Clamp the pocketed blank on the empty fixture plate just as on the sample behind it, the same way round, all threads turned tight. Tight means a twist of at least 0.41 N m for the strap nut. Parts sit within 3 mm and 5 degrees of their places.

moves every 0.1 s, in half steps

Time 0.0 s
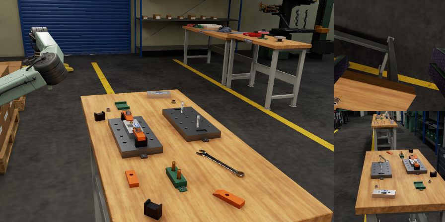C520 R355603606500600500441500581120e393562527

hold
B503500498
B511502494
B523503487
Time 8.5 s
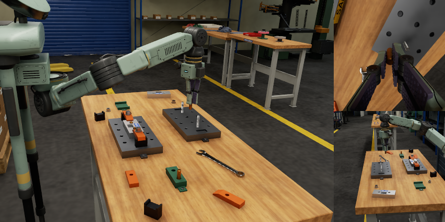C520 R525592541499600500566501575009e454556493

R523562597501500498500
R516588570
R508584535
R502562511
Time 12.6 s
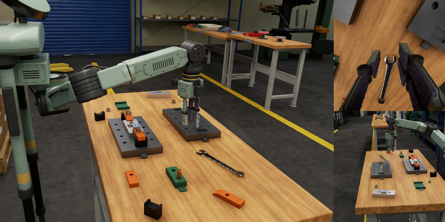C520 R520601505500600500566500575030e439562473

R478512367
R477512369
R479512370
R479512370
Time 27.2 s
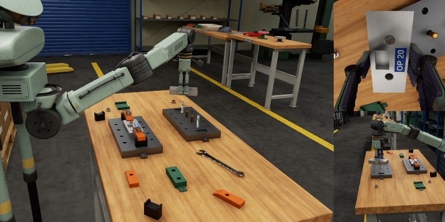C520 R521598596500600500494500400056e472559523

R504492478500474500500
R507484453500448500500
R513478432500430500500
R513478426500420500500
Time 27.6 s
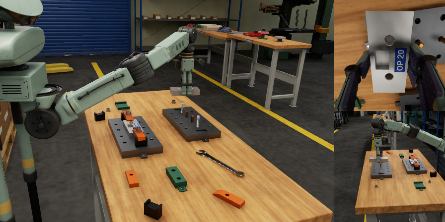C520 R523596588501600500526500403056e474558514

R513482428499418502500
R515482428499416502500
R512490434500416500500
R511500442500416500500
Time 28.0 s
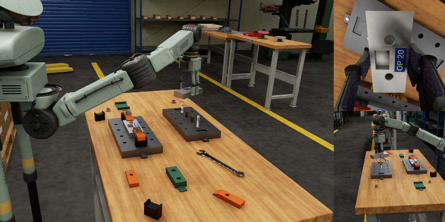C520 R525593573500600501576500435056e477557501

R507516453498416499500
R507528464497418501500
R504540474499416502500
R503548482499420502500
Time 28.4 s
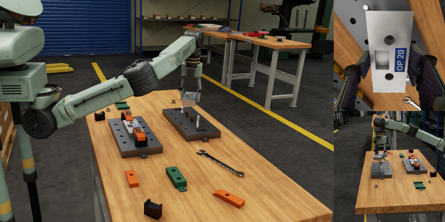C520 R527599565500600500600500490056e479561492

R502552490500428500500
R501546498500442500500
R500528500500466500500
hold
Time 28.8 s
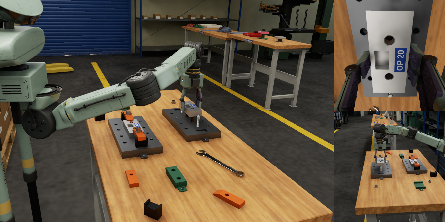C520 R527609564500600500595500532056e481567489

hold
hold
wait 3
R497496501
hold
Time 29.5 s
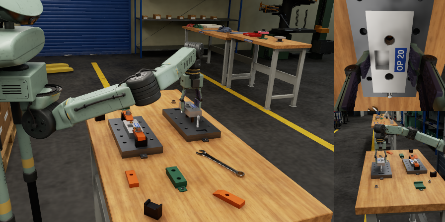C520 R527609564500600500595500532056e481567488

hold
hold
R501498498500498500500
R501502498
R501506498
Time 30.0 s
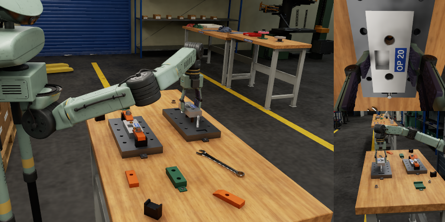C520 R527609564500600500594500533056e481567488

R500508500
R500508500
R500508500
R500508500
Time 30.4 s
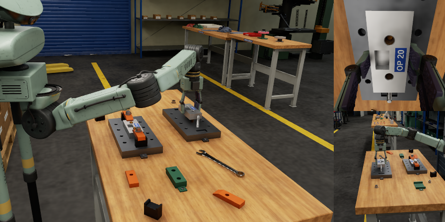C520 R527612564500600500594500533056e482568488

R498508499
R498508499
R500508500
R500510500
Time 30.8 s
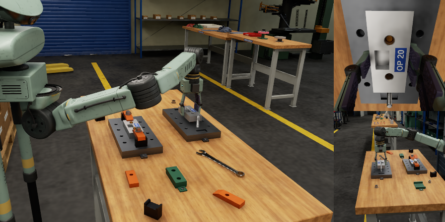C520 R527614564500600500594500533056e482569487

R500510500
R500508500
R500508500
R498508499
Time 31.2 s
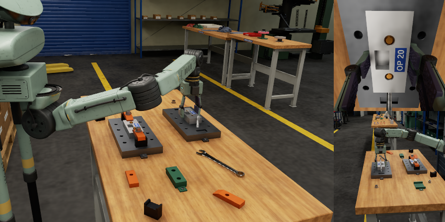C520 R527617564500600500594500533056e482571487

R498508499
R499506497
R501502498500500500500
hold
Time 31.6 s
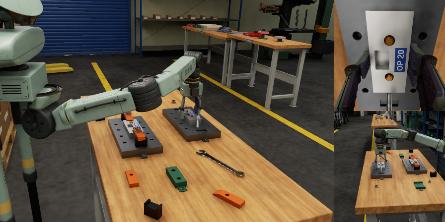C520 R527618564500600501595500533056e483571486

hold
R498498499
R498502499498500499517
hold
hold
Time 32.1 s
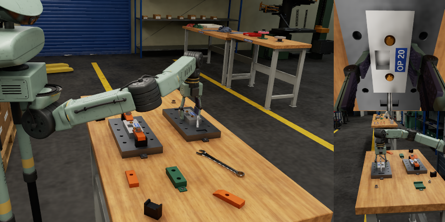C520 R527618563500600500595500533060e483571486

hold
hold
hold
R500496500
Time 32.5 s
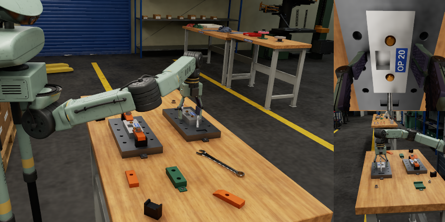C520 R527618564500600500595500533073e483571486

R498472499
R491446501500498500500
R457430505500494500500
R417430509500492500492
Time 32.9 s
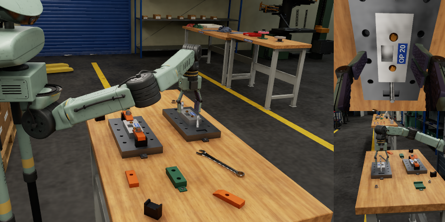C520 R523609564500600500594500534073e481567487

R387448510500492500500
R372472511500490500500
R365492512499490502500
R365502512499492502500
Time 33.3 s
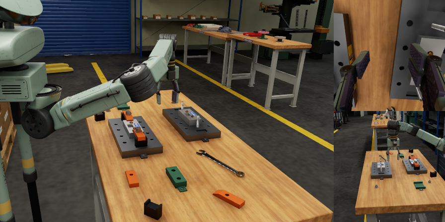C520 R498602566501600500591499541065e478560481

R362506513501492503500
R362506513501492503500e499496504
R365504512499492502500e508510518
R360506513499492502500
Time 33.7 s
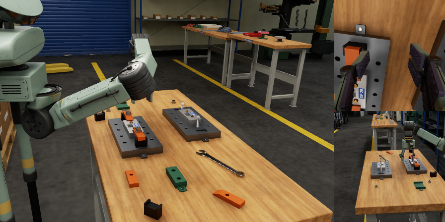C520 R470603569501600500589499546065e477559481

R363506512499492502500e503498537
R360508513499492504500e509510555
R368510514500492504500e506508562
R371512513501492503500e503506572
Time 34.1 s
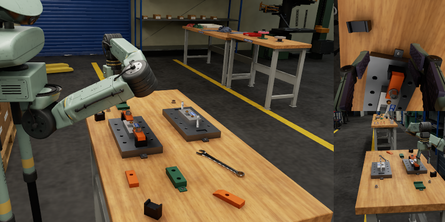C520 R441604572501600500586499551065e478559491

R394516509499494502500e505516570
R427518506499496502500e503516555
R462516505
hold
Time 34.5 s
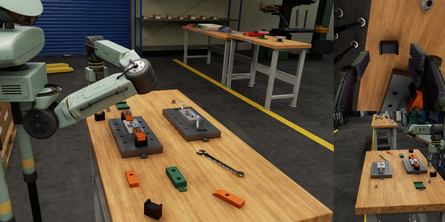C520 R425607573501600500584499554065e478561503

hold
hold
hold
R504524495500498500493
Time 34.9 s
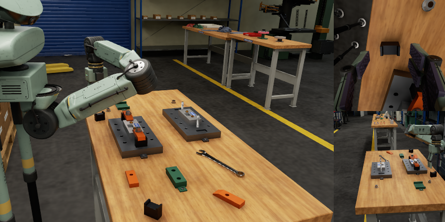C520 R425608573500600500584500554065e478561503

R509548488
R509560488501498503500
R505558493
R501544498
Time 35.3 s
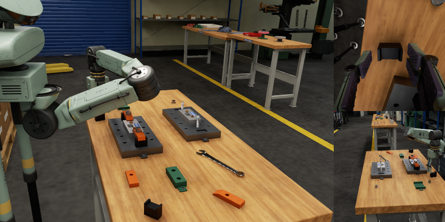C520 R426619572499600500584500555058e481567500

R500528500501500498460
R500512500501500498460
R500504500500500500460
R500500500500500500460
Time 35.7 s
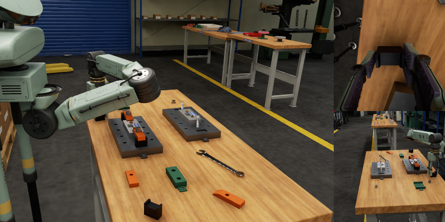C520 R426622572500600500584500555042e481568500

R500500500500500500460
R500500500500500500490
R500500500500500500490
R500500500500500500490
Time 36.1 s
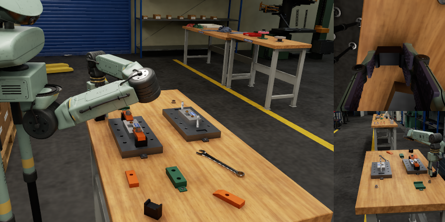C520 R426622572500600500584500555042e481568500

R502496501
R508472501
R522446504500502500500
R560438517500506500500
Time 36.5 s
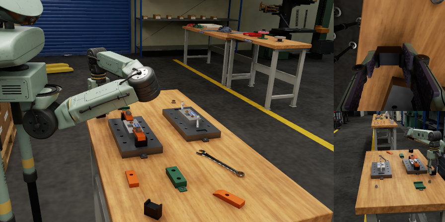C520 R428617572500600501584500554041e481566499

R600444525500510500500
R619458531500510500500
R629466532500508500500
R629474532498508499500
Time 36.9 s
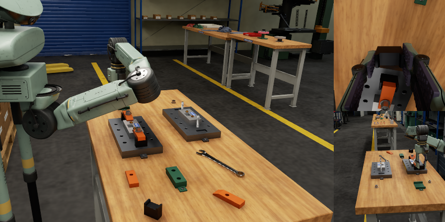C520 R451608578499600500587501549041e481566495

R631476533499508497500
R630474535501508496500
R632472536501508496500
R628474534501508498500
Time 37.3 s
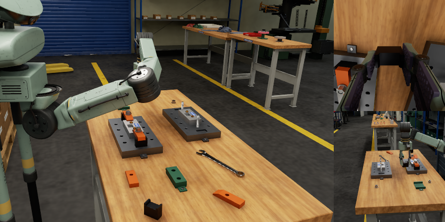C520 R479602585499600500590501543041e481566498

R628474534501508498500
R628478534501508498500
R625488533501508496500
R607528528501508496500
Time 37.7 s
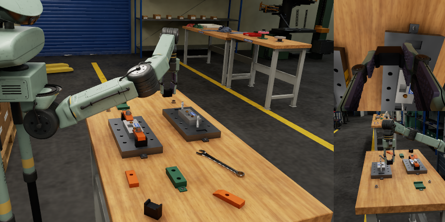C520 R505598591498600500592502538041e479566510

R581568523500510496500
R544578513
R514564508501504498500
R501534503
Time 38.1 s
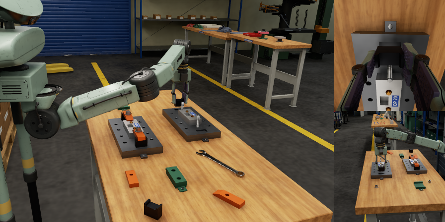C520 R517612594499600500594500533041e480573515

hold
hold
hold
R499500502502500494500
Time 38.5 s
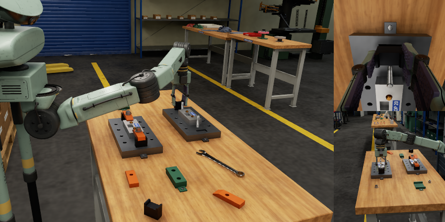C520 R517614594500600500594500533041e481574514

R499504502503500486500
R498508499503500486500
R498508499503502493500
R498506499
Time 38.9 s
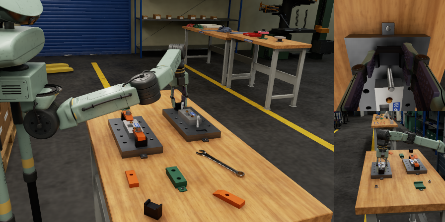C520 R516615594508600503594492532041e482573510

R496502499499500502500
R496502499498498506500
R500502500496500511500
R502504501495500513500
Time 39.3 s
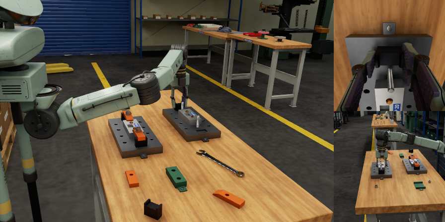C520 R517616594502600501595498532041e482574511

R502506501
R499506502
hold
hold
R500502500499500502517
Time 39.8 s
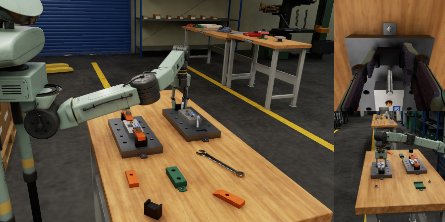C520 R517617594501600500595499532041e481575514

hold
hold
hold
hold
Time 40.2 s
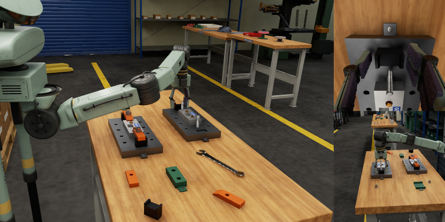C520 R517617594500600500595500533059e481575514

hold
R500494500
R500470500500502500500
R498442495500504500500
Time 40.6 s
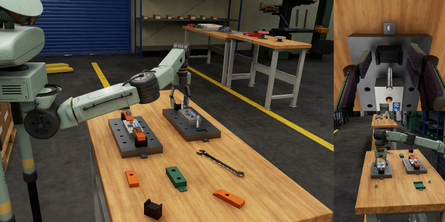C520 R517613594500600500595500532059e481574514

R496416473501510498500
R493408446501518498507
R490434408500520500500e507472415
R485474383499518502500
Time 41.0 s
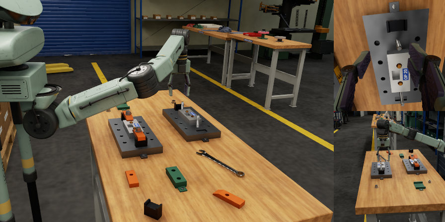C520 R515598581501600500598499520065e480566505

R487500366499518502500
R484508363499518502500
R483510365499516502500
R483510365499516502500
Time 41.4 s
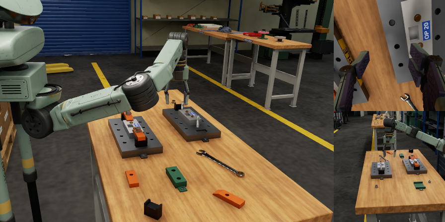C520 R511599552501600500600499508066e480567476

R485510366499516502500e460494375
R484510368499516502500e446484379
R484510363499516502500
R483508367499516502500
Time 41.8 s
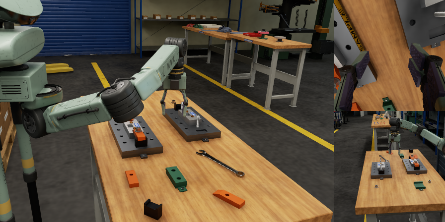C520 R508601524501600500600499496066e469565450

R483510365499518504500
R484510368499516502500e424502407
R485510366499516502500e410492410
R484508368499516502500e412500421
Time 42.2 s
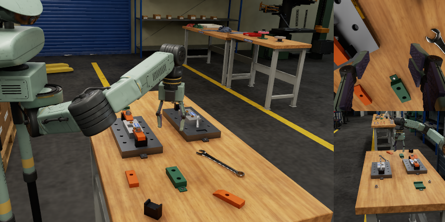C520 R504603496501600500599499484066e453566430

R483508365499518502500
R484510368499516502500e410506438
R484508369499516502500e405490451
R483508365497516501500e409496457
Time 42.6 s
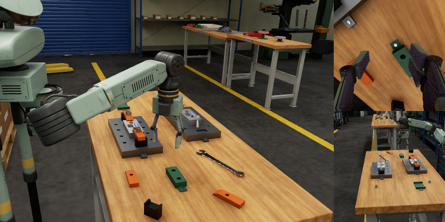C520 R500604468500600501596500472066e434567416

R484508368498516499500
R487510366498516499500e427514468
R486508370500516500500e425490482
R484508368499516502500e430490486
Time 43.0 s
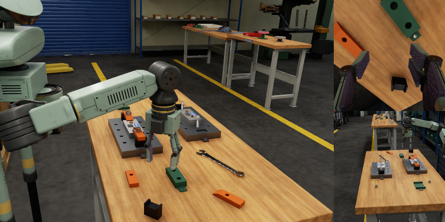C520 R497606440500600501592500461066e417568409

R485506372497516501500e447502488
R486508379498516499500e459510489
R488508403498512499500
R491504434498508499500
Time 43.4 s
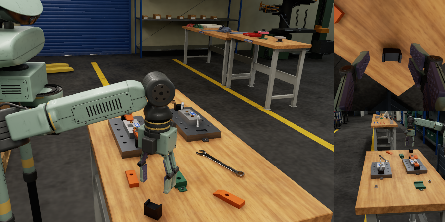C520 R494608419500600501588500453066e408570407

R498502467
hold
R500500500
hold
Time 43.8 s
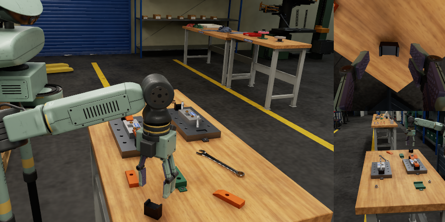C520 R494608415500600500587500451066e407570407

R500504500500500500493
R496524494500502500500
R494546489500504500500
R494558489500504500500
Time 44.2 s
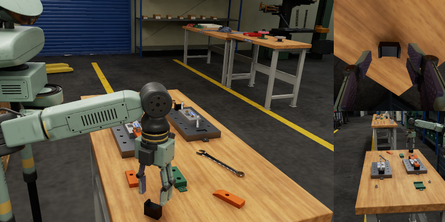C520 R493614413500600500586500450059e405572406

R496556494
R498544499
R498528499500500500460
R500514500500500500460
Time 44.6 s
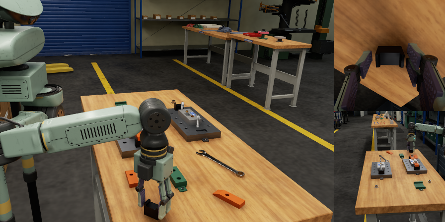C520 R492622413500600500586500449057e404577405

R500504500500500500460
R500500500500500500460
R500498500500500500460
R500498500500500500490
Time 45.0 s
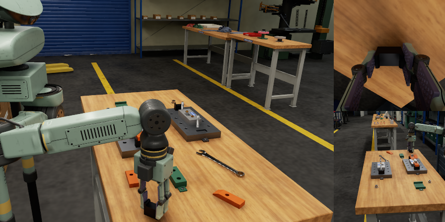C520 R493623413500600500586500449042e404577405

R500498500500500500490
R500498500500500500490
R499494502
R502472507500496500500
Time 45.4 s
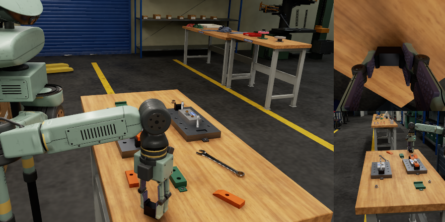C520 R492622413500600500586500449041e404577405

R507448520500492500500
R521442557500484500500
R535448593500478500500
R544464615500474500500
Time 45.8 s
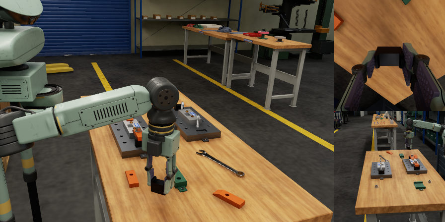C520 R498611427500600500592500461041e410572407

R545478622500472500500
R544492624500474500500
R544496624500476500500
R545496622500478500500
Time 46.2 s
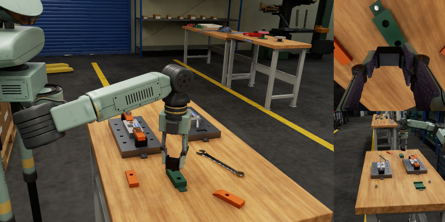C520 R507609453500600499598500479041e427568412

R546496625503478499500
R545496622503478499500
R544496624501478498500
R544496624500478500500
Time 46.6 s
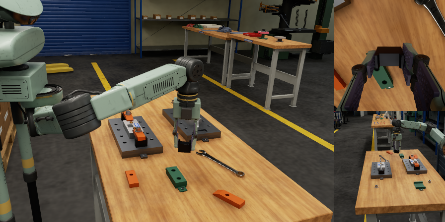C520 R517609479500600500600500495041e445566423

R545496622500478500500
R546496625501478498500
R545496622501478498500
R545498622501476498500
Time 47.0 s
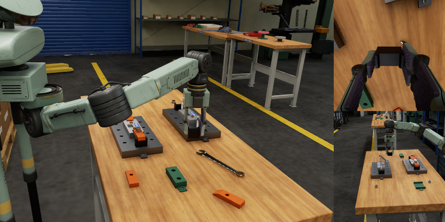C520 R527608505499600500599501511041e463565440

R547500623501474498500
R545506618501474498500
R539514609501476498500
R529524580501482498500
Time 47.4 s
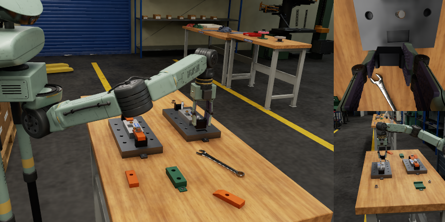C520 R536610530500600500596501529041e476567462

R520528548501488498500
R510518519
hold
hold
